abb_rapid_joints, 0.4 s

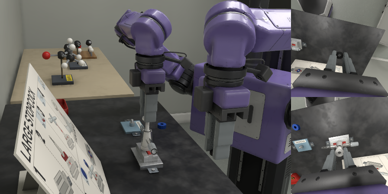R joints 134 18 72 82 -11 -116 126, 473 -36 126, 0 -1 -100, 47 88 0, 26. L joints 150 14 26 66 12 -112 25, 556 221 161, 0 0 -100, 48 88 0, 23. Torso joints 546. Base. Camera 1044 522 444, -67 -67 -32, -71 70 3
T_ROB_R: MoveAbsJ [133.5,17.8,72.3,81.9,-10.8,-115.9,125.9], vmax, fine, tool0;
T_ROB_R: g_MoveTo 26.4;
T_ROB_L: MoveAbsJ [150.4,14.3,26.1,66.0,12.0,-111.6,24.7], vmax, fine, tool0;
T_ROB_L: g_MoveTo 22.7;
Set_torso [546.2];
Set_base [0.0,0.0,0.0];

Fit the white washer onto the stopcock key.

T_ROB_R: MoveAbsJ [132.7,18.3,72.0,83.2,-12.6,-114.0,125.3], vmax, fine, tool0;
T_ROB_R: g_MoveTo 20.6;
T_ROB_L: g_MoveTo 16.8;
